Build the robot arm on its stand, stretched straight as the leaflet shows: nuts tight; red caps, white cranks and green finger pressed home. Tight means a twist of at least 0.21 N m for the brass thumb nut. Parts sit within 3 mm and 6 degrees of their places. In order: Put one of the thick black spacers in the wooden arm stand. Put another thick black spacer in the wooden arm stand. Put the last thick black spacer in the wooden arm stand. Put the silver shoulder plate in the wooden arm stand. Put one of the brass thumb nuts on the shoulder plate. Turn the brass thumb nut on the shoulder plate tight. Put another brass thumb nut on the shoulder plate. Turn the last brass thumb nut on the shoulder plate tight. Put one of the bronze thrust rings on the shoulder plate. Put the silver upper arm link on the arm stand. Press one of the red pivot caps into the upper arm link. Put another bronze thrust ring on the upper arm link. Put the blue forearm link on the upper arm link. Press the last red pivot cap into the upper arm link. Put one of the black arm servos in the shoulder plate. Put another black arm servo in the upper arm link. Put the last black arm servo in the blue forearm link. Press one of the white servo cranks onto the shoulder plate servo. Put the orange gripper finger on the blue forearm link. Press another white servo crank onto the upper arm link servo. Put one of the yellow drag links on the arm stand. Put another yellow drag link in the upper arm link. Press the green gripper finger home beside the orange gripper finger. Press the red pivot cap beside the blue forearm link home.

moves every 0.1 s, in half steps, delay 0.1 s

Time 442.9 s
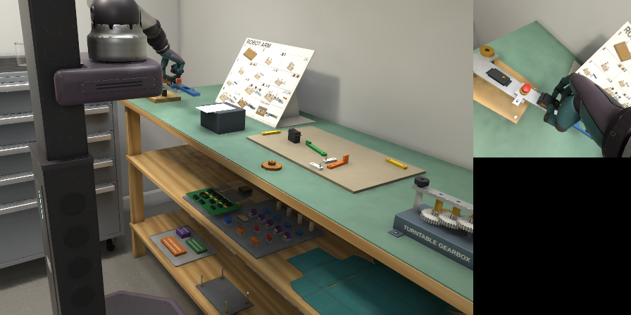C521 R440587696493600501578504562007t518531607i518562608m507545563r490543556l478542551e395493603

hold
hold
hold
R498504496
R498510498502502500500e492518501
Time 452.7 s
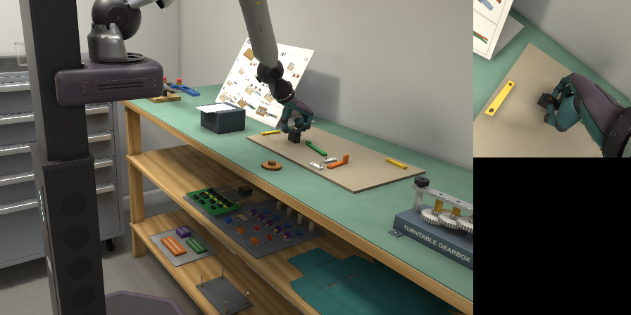C521 R553603579500600500591500542007t518531606i518562608m507543571r490540563l479539557e502470548

Ri502491496m500500497r500500497l500500498
Rm500500497r500500497l500500498
hold
R498496498t500507496m500500497r500501498l500501498
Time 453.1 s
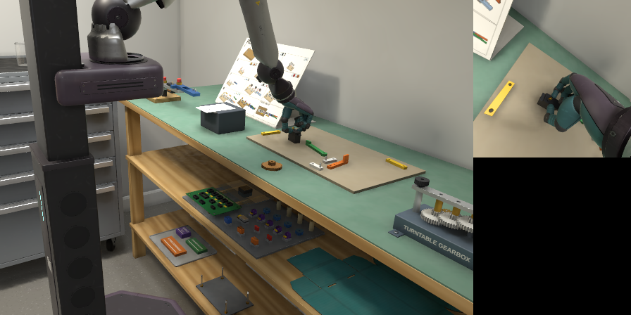C521 R553603579500600500591500542007t518531607i518561609m507543567r490540559l479540554e502470548

R498482498
R498462498
R500428500m500501498r499501499l500501498
R498398500
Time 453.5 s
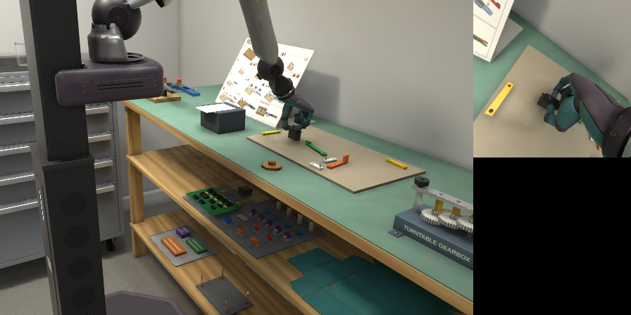C521 R553600579500600500591500542006t518531606i519561609m507543564r491541558l479541552e501468547

R494374503500498500500
R491364505500492500500m500501499r500501499
R478376515500478500500
R469398524500464500500
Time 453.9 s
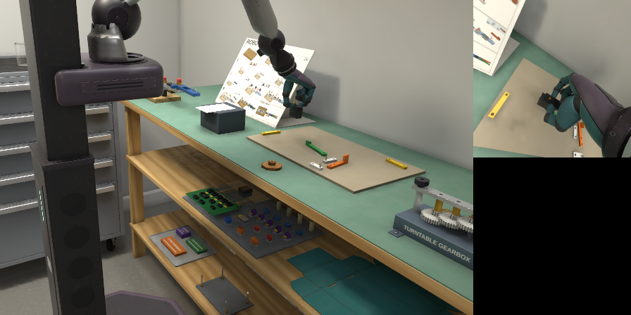C521 R552581580500600500590500544007t518531606i519561609m507545563r490542556l478542551e491455544

R460428533500454502500
R458450535500452502500
R456468537500450500500
R456480537502450500500
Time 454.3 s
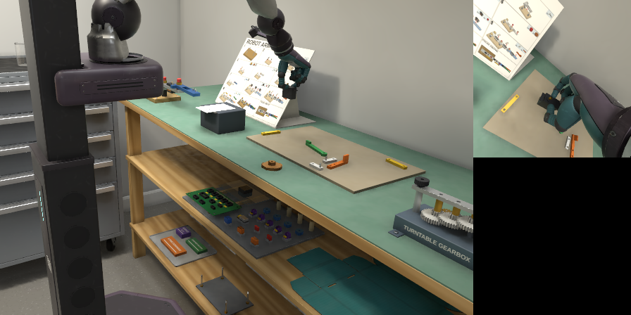C521 R546569586500600499577501564007t518531606i519561609m507545562r490542556l478542551e485448532

R454488538502450500500
R456492537502450500500
R456494537502450500500
R454498538502448502500
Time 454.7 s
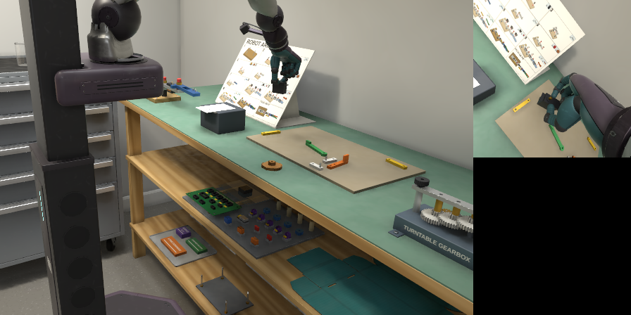C521 R539567592500600500555500583007t518531606i519561609m507545562r490542556l478542551e489451520

R454498538502450502500
R454498538502450500500
R456498537500450500500
R454498538500450500500t501506497r500501499
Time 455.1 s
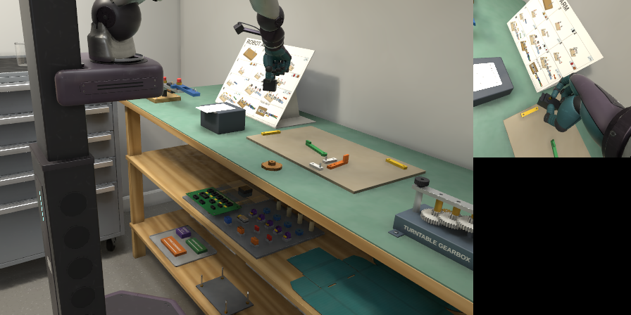C521 R532567598500600500530500595007t518531606i519561609m507545562r490542556l478542551e494457512

R456498537500450500500
R454498538500450500500
R454498538500450502500
R454498540502450502500
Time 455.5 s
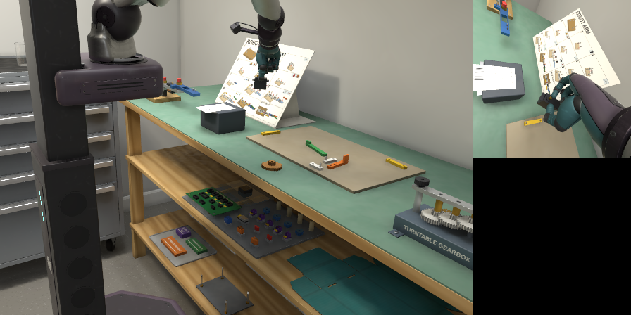C521 R525567604500600500502500600007t519531607i519561609m507545562r490543556l478542551e500465509

R454498538502450502500
R454498538502450500500
R454500538500450500500
R456498537500452500500
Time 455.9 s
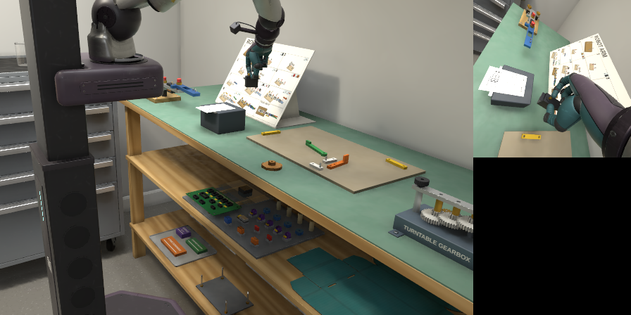C521 R518567611500600500474500596007t519531607i519561609m507545562r490543556l478542551e505473510

R460500533500458500500
R467498526500466500500
R480498515500478500500
hold
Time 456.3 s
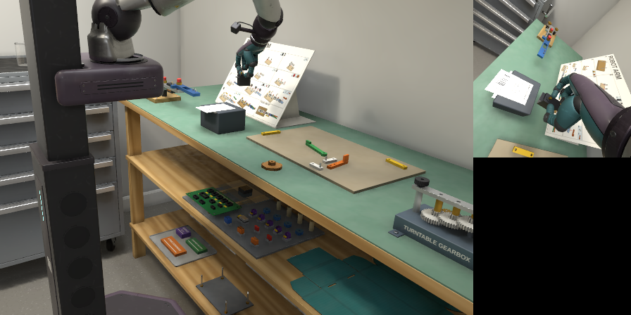C521 R512567616500600500452500588007t519531607i519561609m507545562r490543556l478542551e509479515

R496498500
hold
hold
B500505500
B500517500
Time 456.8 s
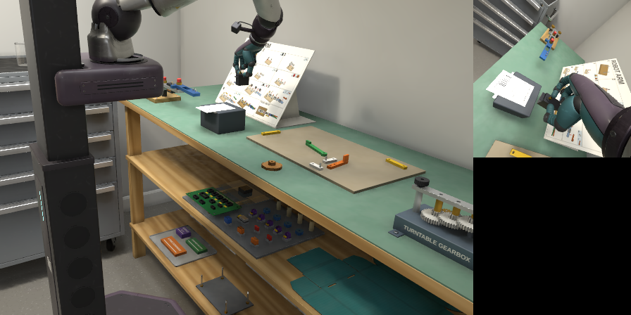C521 R511567617500600500450500586007t519531607i519561609m507545562r490543556l478542551e510480516

B500532500
B500542499
B500543499
B500533500
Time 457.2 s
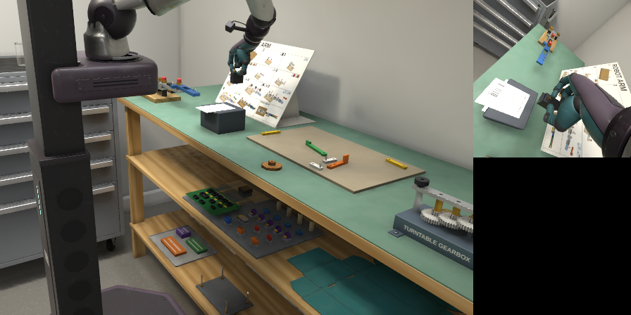C521 R505567627500600500450500586007t519531607i519561609m507545562r490543556l478542551e504480526

R501498494 B500517500
hold
hold
hold
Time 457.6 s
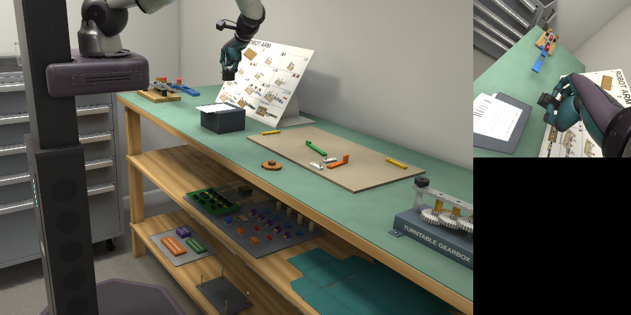C521 R500567635500600500450500587007t519531607i519561609m507545562r490543556l478542551e498480533

hold
hold
hold
hold
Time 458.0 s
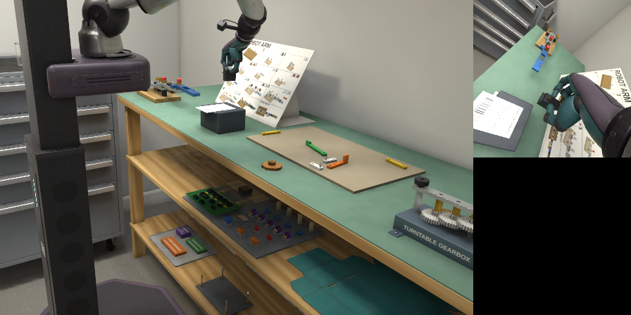C521 R500567634500600500450500587007t519531607i519561609m507545562r490543556l478542551e499480533

R489498507500488500500
R478498517502476500500
R467498528502464500500
R460500533502456500500
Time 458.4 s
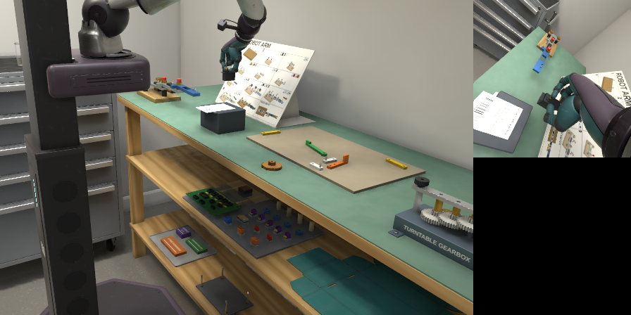C521 R499567635500600500446500584007t519531607i519561609m507545562r490543556l478542551e499481535

R456498535500452500500
R452498538500450502500
R454498538502450500500
R454498538502450500500
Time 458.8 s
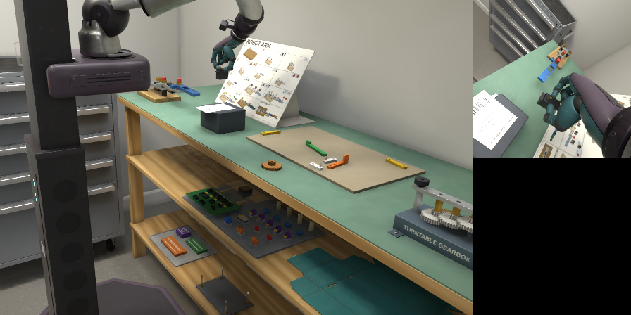C521 R492567641500600501426499567007t519531607i519561609m507545562r490543556l478542551e502486543

R454498538502450500500
R452498538502448500500
R454500538502448500500
R454500538502448500500
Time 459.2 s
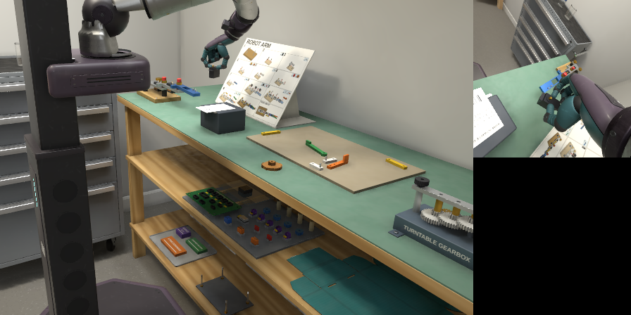C521 R485567648499600502410499544007t519531607i519561609m507545562r490543556l478542551e503490554

R454498538500450500500
R454498538502450500500
R454498538502450500500
R454498538502448500500e478530583
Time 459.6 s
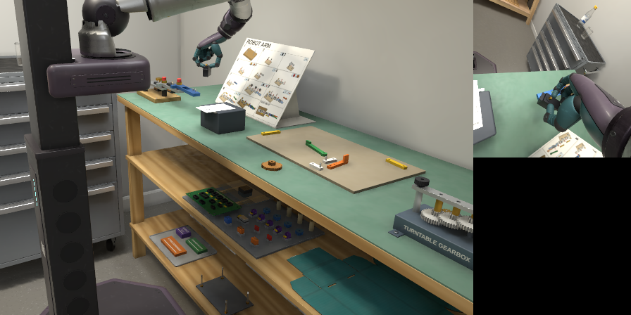C521 R478567654499600502401498516007t519531607i519561609m507545562r490543556l478542551e501494567

R454498538502448500500
R454498536502450500500
R454500536502450498500
R454500536502450498500
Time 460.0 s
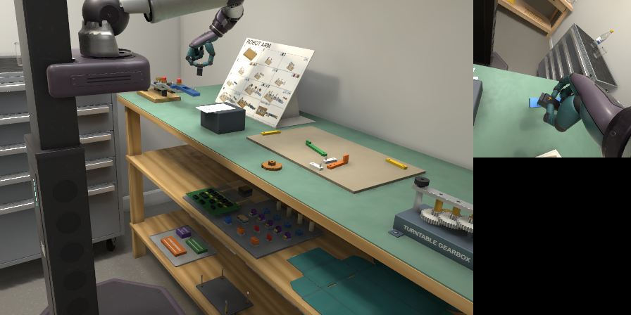C521 R471567661498600503401498487007t519531607i519561609m507545562r490543556l478542551e497498580

R454504536502448498500
R454510538502450498500
R456526535502450498500
R460544533502454498500
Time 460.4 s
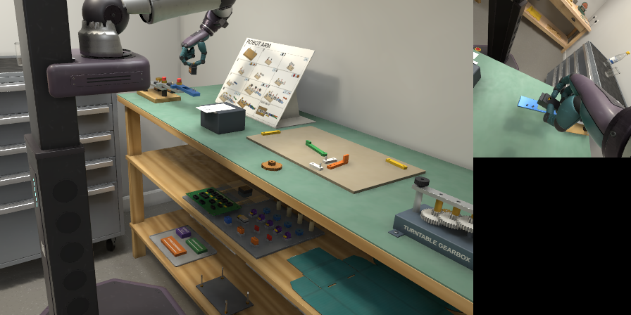C521 R463568667498600503408500460007t519531607i519561609m507545562r490543556l478542551e490501593

R470562522502466500500
R483568510
R494554501
hold
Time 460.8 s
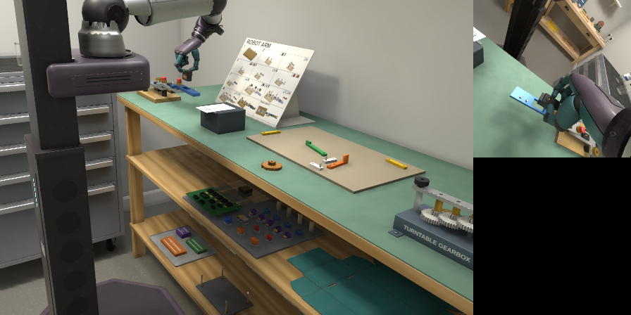C521 R458577672498600504419500441007t519531607i519561609m507545562r490543556l478542551e483507603

hold
hold
hold
hold
hold
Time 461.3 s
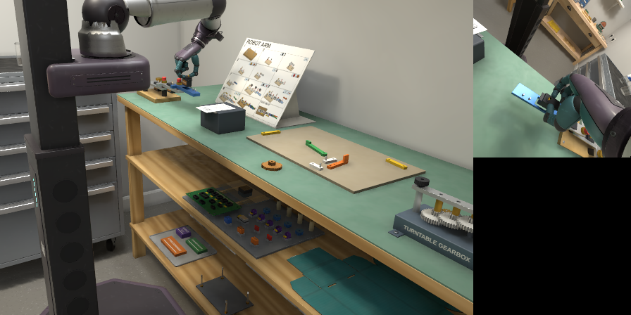C521 R458581672498600504419500441007t519531607i519561609m507545562r490543556l478542551e483508604

hold
R500496496
hold
hold
R500498496
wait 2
R495504495505500493500
R493510493509502487500e511490487
R493512493509502487500e511496489
Re507500491
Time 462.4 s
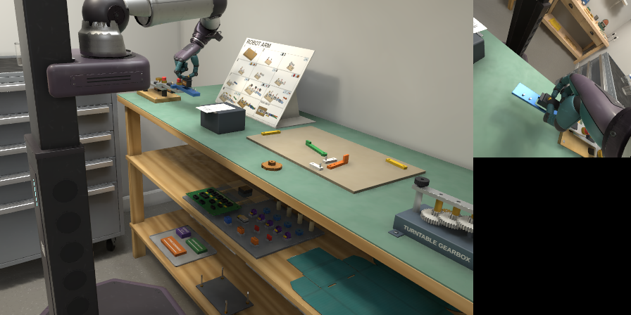C521 R458581672501600506419504441007t519531607i519561609m507545562r490543556l478542551e484507603

R498504496
hold
hold
hold
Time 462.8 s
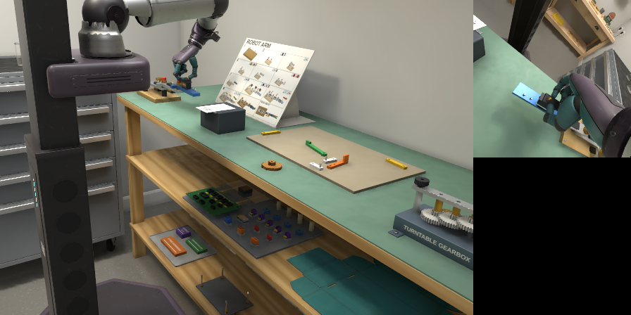C521 R457583671504600508419508442007t519531607i519561609m507545562r490543556l478542551e485507602

R500500498
R500502498500498500500
R500504498
R500506498
R500508498
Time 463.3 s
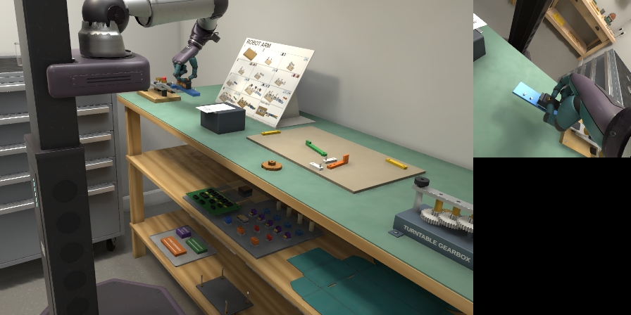C521 R457584671504600508420508441007t519531607i519561609m507545562r490543556l478542551e484508602

R500508498
hold
hold
hold
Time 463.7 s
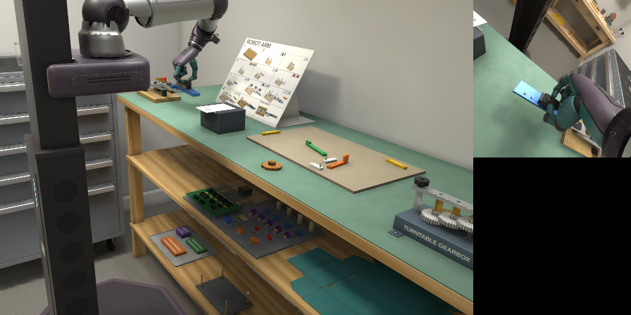C521 R457585672504600508420508441007t519531607i519561609m507545562r490543556l478542551e484508602

R500498496
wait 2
R500502496
R500508496t499506497i501491495
R498518498
R498524498
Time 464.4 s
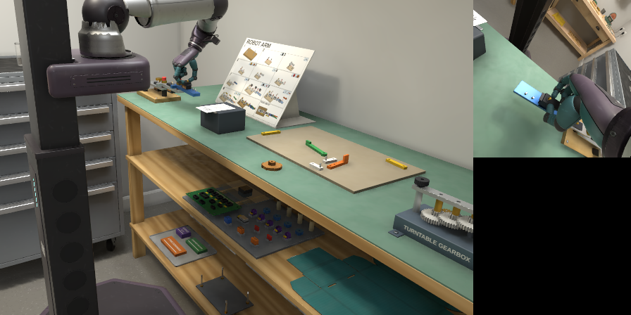C521 R457586671504600508420508441007t519531607i518561609m507545562r490543556l478542551e484509602

R498524498
R500518498
R500510498
hold
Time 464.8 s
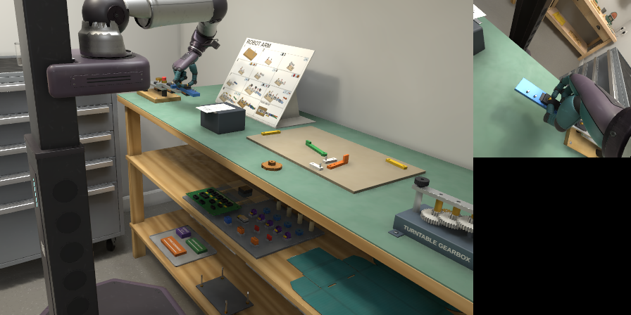C521 R457590672504600508420508441007t518531607i518561609m507545562r490543556l478542551e484511603

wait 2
Rt499503498i501495497
Rt499500500i500499500
Rt500498500i500502500
Rt500495502i500504500
Rt500495501i500505500
Rt500497500i499505500m500500501r500500501
